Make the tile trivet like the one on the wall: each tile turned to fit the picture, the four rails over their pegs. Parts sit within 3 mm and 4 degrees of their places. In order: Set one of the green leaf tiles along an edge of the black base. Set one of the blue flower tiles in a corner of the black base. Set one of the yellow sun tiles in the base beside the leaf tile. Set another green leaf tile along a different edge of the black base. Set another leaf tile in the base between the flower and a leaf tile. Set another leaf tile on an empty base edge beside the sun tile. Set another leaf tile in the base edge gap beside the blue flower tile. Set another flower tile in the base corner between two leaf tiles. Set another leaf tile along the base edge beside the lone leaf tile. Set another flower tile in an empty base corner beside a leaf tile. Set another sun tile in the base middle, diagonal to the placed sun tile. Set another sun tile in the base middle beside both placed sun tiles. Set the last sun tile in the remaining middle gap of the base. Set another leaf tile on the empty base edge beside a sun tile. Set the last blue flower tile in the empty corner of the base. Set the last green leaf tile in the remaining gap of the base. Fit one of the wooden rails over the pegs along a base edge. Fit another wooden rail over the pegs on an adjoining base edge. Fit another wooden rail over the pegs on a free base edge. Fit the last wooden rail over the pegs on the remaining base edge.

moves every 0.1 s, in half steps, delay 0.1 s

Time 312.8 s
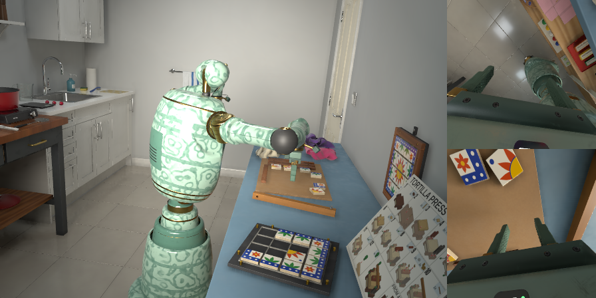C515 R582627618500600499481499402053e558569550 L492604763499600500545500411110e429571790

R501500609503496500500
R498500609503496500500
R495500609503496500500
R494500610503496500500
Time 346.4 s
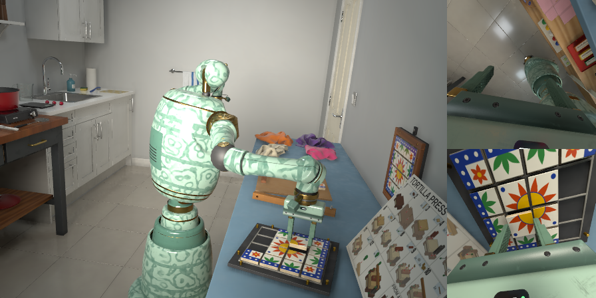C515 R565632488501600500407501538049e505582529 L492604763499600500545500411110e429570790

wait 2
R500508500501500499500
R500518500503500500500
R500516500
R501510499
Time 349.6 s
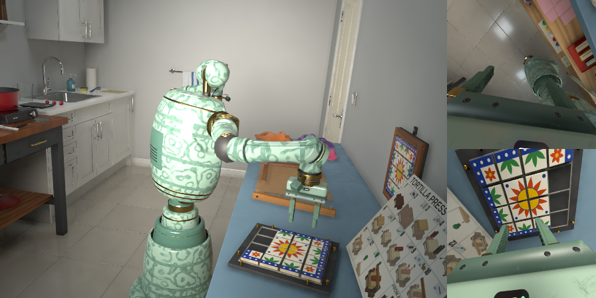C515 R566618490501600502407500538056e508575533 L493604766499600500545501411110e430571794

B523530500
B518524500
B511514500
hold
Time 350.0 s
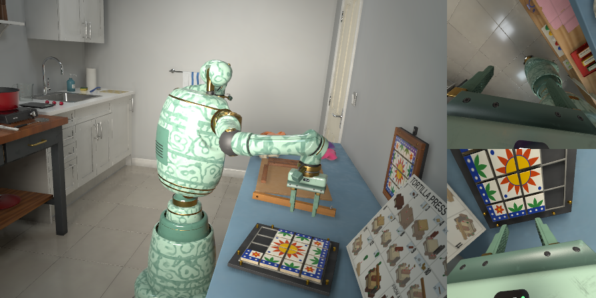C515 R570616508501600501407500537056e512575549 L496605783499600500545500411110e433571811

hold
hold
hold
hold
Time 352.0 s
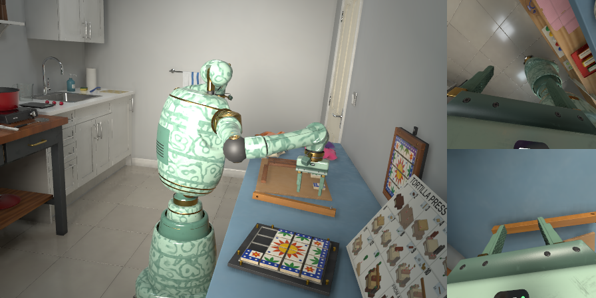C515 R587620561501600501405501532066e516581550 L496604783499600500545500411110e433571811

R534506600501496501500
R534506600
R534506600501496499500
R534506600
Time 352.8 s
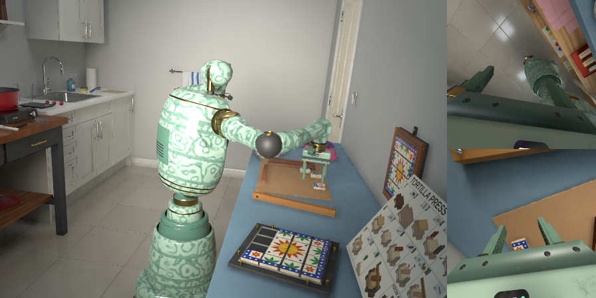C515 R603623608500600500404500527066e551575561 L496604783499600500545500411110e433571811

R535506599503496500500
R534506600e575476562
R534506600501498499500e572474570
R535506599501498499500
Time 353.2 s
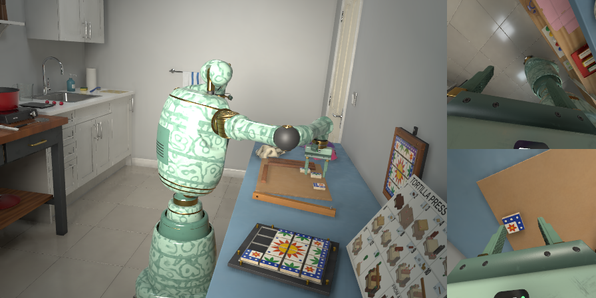C515 R609625627499600500403499526066e563571570 L496604783499600500545500411110e433571811

R535508601501496499500
R535512599
R533514590501496499500
R527516579
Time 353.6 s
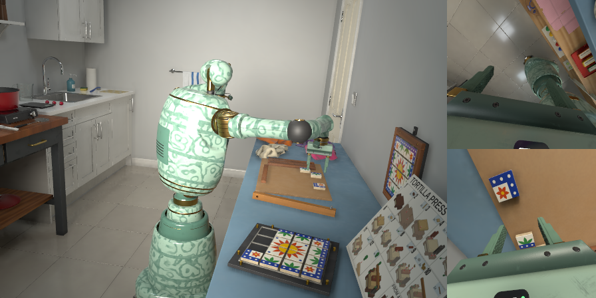C515 R616627649499600500403499524066e577569588 L496604783499600500545500411110e433571811

R521514563501498499500
R517512547500498500500
R513510532
R508506520501498499500
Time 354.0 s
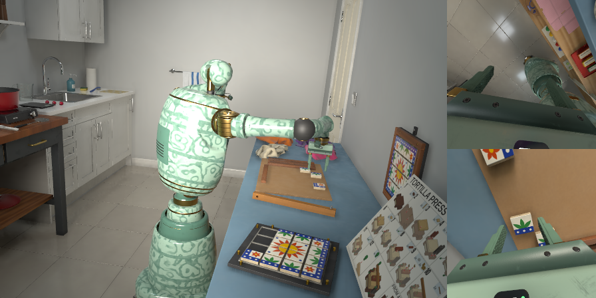C515 R621630663499600500402499522066e583570601 L496604783499600500545500411110e433571811

hold
hold
hold
hold
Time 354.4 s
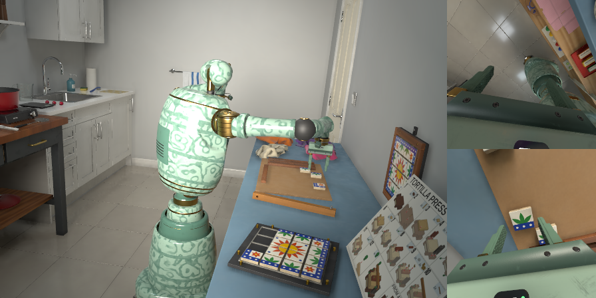C515 R622631666499600501402499521066e584570603 L496604783499600500545500411110e433571811

hold
R497512500
R496524501
R497526500
R497522500
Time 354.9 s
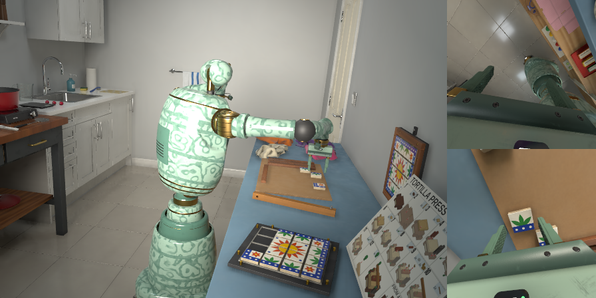C515 R622634666499600501402499521066e584572603 L496604783499600500545500411110e433571811

R496518498
R499510499
hold
R500500500
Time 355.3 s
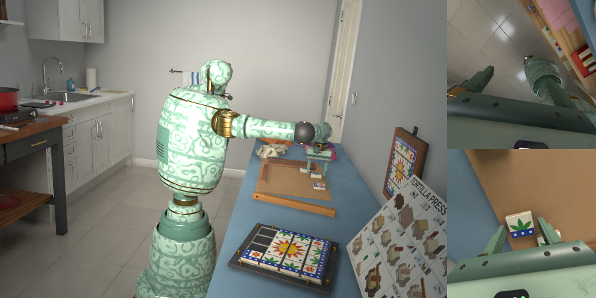C515 R621638666499600501402499521066e584574603 L496604783499600500545500411110e433571811

R500500500499500499477
hold
hold
hold
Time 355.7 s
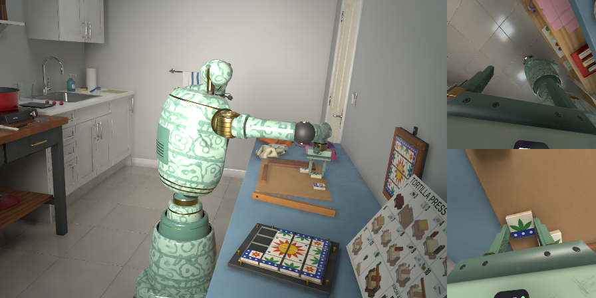C515 R621638666500600500402500521049e584574603 L496604783499600500545500411110e433571811

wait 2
R499486499500500500490
R497472497
R493466490500496500500
R488466476500490500500
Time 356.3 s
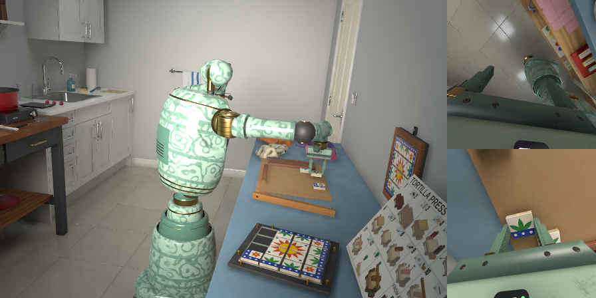C515 R621635665500600500402500521049e584572603 L496604783499600500545500411110e433571811

R476468454501484501500
R467474433501480501500
R457480417500478500500
R452486405500478500500
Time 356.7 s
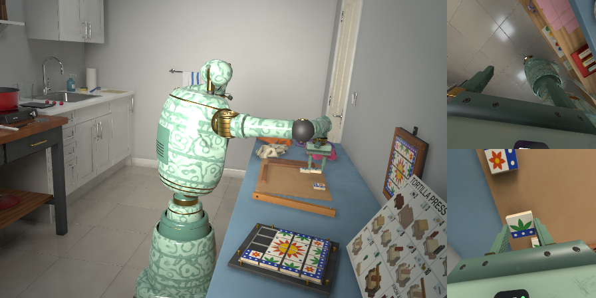C515 R616628654500600501400500508049e577569588 L496604783499600500545500411110e433571811

R449492402499478501500
R449496399499478501500
R449500399499478501500
R451500401499478501500
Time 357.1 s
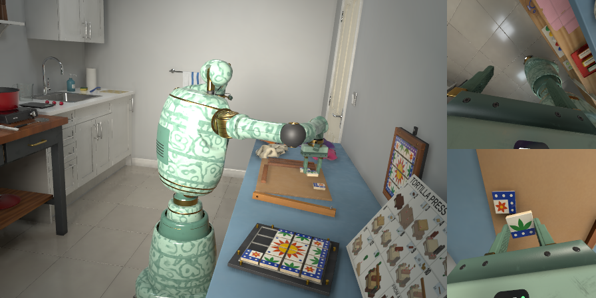C515 R606627635500600501400501493049e566571573 L496604783499600500545500411110e433571811

R449500402499480501500
R449498402499480501500
R449500399499478501500e402536452
R449500399499478501500e399538460
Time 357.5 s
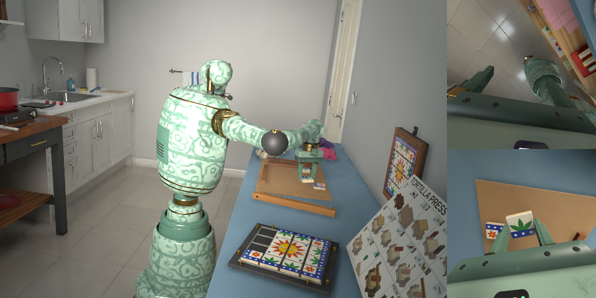C515 R594627610500600501403501475049e541579556 L496604783499600500545500411110e433571811

R451500401497478500500e401532467
R452498400497478500500e402522474
R451500401499478501500
R451500401499478501500
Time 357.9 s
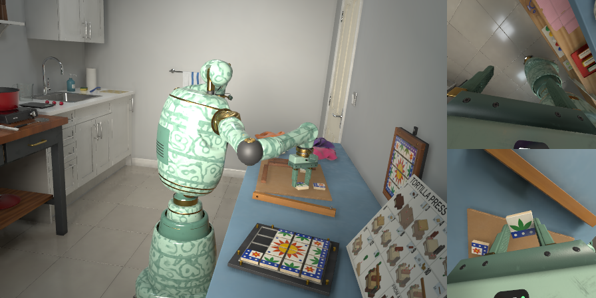C515 R585627591501600501408501461049e525584551 L496604783499600500545500411110e433571811

R451500398497478500500
R449498397497478500500
R449498397499478501500e422488505
R451498398500478500500
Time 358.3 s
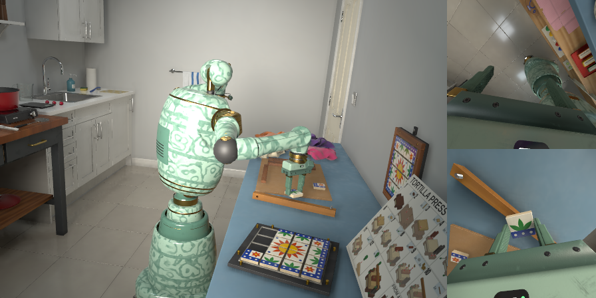C515 R573627567501600501417501444049e500582550 L496604783499600500545500411110e433571811

R452500400500480500500
R451498398497480500500
R449498399497478500500e460482510
R451500401499478501500e467486509
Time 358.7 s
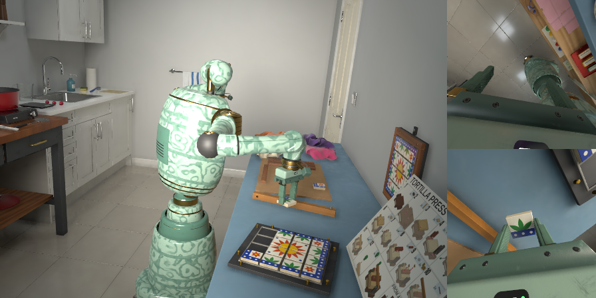C515 R564627548501600501426501433049e491578552 L496604783499600500545500411110e433571811

R452500400499478501500e479482506
R452500400500478500500e486482505
R451504401499478499500e490486504
R452508402497478500500e500490500
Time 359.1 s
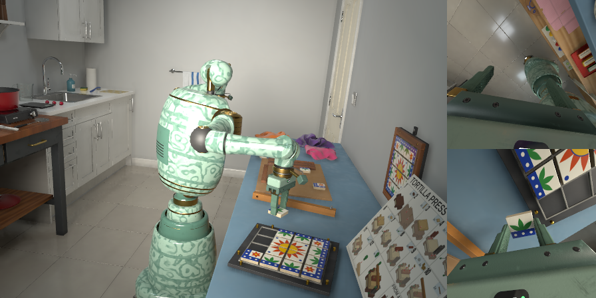C515 R553627526501600501438502422049e486575553 L496604783499600500545500411110e433571811

R456512410499478501500
R464516424499480501500
R471516440497480500500
R477512453497480500500
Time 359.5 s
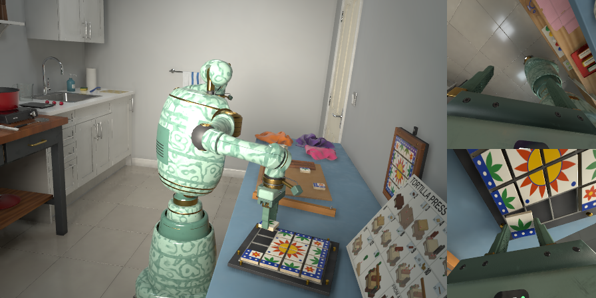C515 R543630505501600501453501412049e488573552 L496604783499600500545500411110e433571811

R484510468500484500500
R491508481500492500500
hold
hold
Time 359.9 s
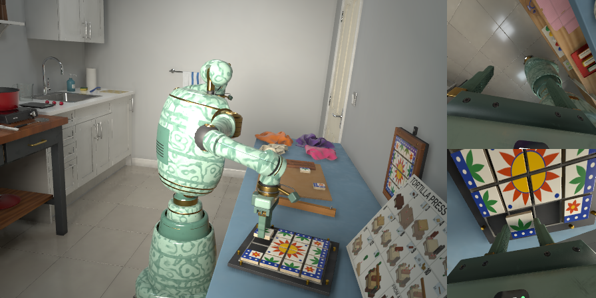C515 R540632498501600500462501408049e490573552 L496604783499600500545500411110e433571811

R500498500
hold
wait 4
R503500500500498500500
hold
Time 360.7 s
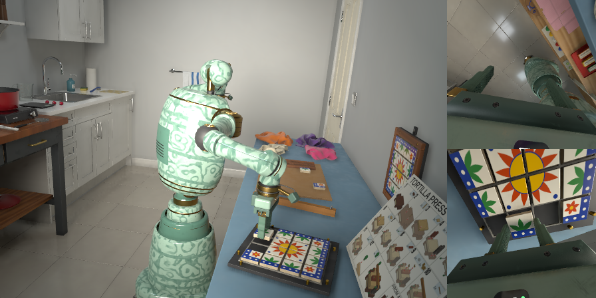C515 R540632498501600500462501408049e490573552 L496604783499600500545500411110e433571811

hold
hold
R499514499
R499526499
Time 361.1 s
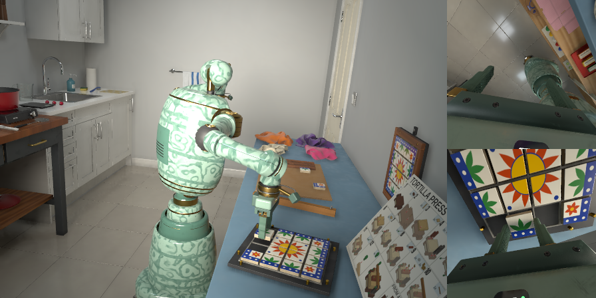C515 R540633498501600500463501407049e490574552 L496604783499600500545500411110e433571811

R499522499
R499510499
R500504500
hold
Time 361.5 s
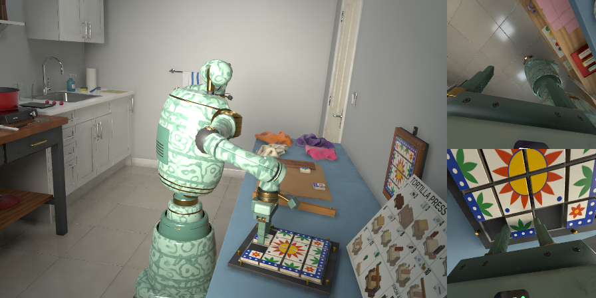C515 R540637498501600500463501407049e491575552 L496604783499600500545500411110e433571811

hold
R500500500499500499510
R500500500499500499507
hold
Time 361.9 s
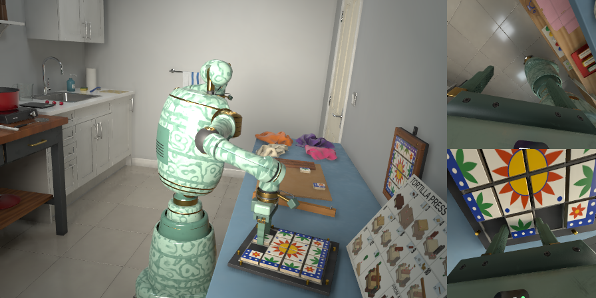C515 R540637498502600500462500407056e490576552 L496604783499600500545500411110e433571811

R500500500
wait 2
R500486500e500500500
R501474501500500500510
R505470511500498500500
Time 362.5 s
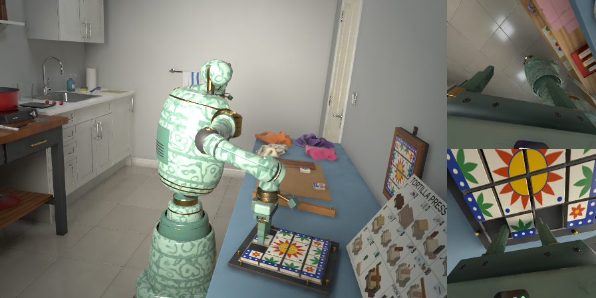C515 R540636498502600500462500407056e490576552 L496604783499600500545500411110e433571811

R512470524
R524472543500498500500
R536478562501496501500
R547484579501496501500e491498503
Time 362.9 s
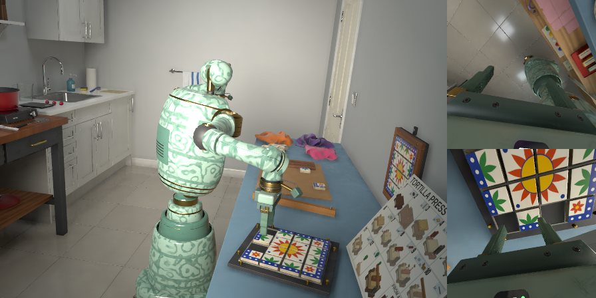C515 R543630504502600499464500407066e488572553 L496604783499600500545500411110e433571811

R554490589500496500500e496506501
R558494594501496499500e504506499
R557496595503496500500e513506496
R557498595503496500500e521508494
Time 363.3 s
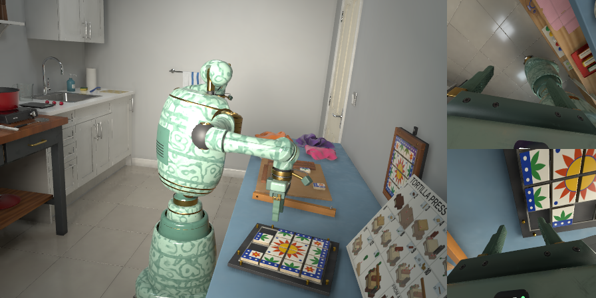C515 R556627525501600499467500406066e488572552 L496604783499600500545500411110e433571811

R557500595500496500500e530510491
R557500595500496500500e540510490
R555500594501496499500e546510490
R557500595503496500500e554512490
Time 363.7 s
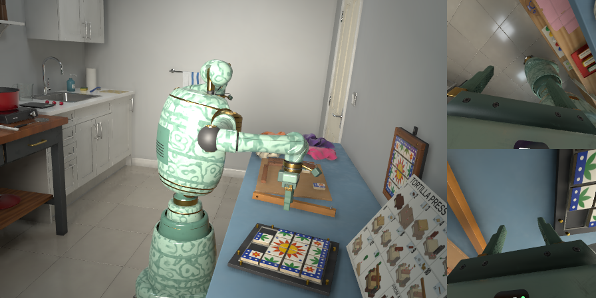C515 R566627543501600499470499405066e494574551 L496604783499600500545500411110e433571811

R555500594503496500500e564510492
R557500592501494499500e569508495
R555500594e579508499
R555500594500496500500e585508502
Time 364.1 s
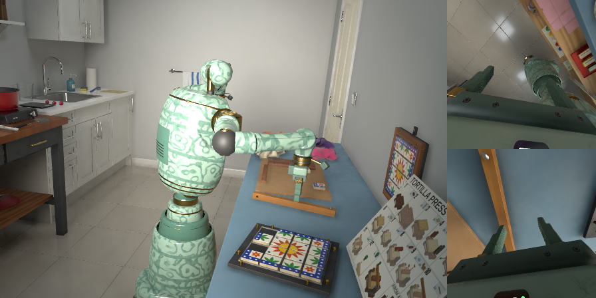C515 R579627564501600500473500404066e507575549 L496604783499600500545500411110e433571811

R557500592501496501500
R555500594503496500500
R555500594501496499500
R557500595501496499500
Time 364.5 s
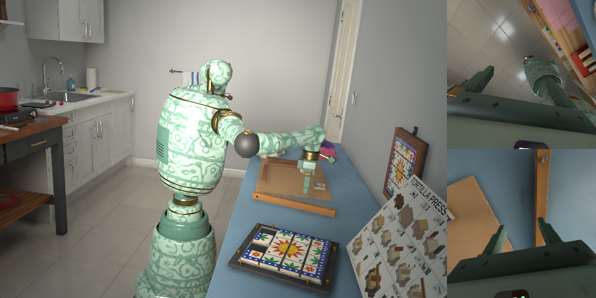C515 R591627585500600500476500403066e527576551 L496604783499600500545500411110e433571811

R557500592501496499500
R557502592500494500500
R553506591
R547510582501496499500
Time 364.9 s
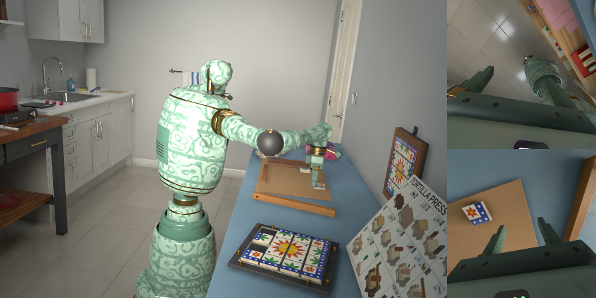C515 R603627606500600500479500402066e548575559 L496604783499600500545500411110e433571811

R542510571501496499500
R534510556501496499500
R527510543501496499500
R518506527
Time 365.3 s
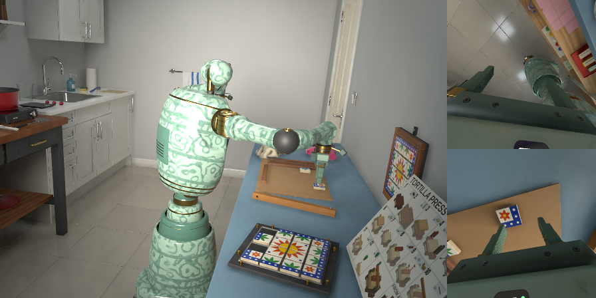C515 R613630623499600500482500402066e564576571 L496604783499600500545500411110e433571811

R509504516500498500500
R504502507
hold
hold
